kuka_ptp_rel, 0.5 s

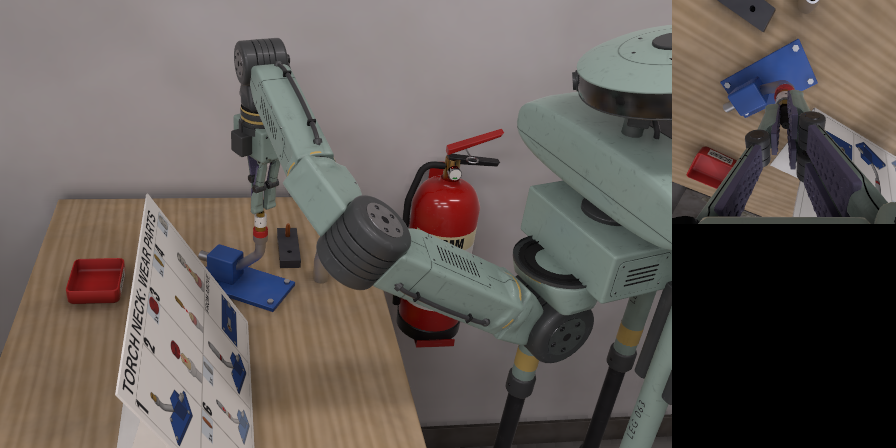R joints -3 119 74 84 -119 -107 -107, 569 -359 196, 0 0 -100, -30 96 0, 6. Torso joints 577. Base. Camera 904 709 863, -35 -77 -54, -93 38 6

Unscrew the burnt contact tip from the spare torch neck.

PTP_REL {A1 -0.84, A2 2.42, A3 2.55, A4 -0.11, A5 -2.48, A6 2.27, A7 -50.48}
GRIP(4.4)
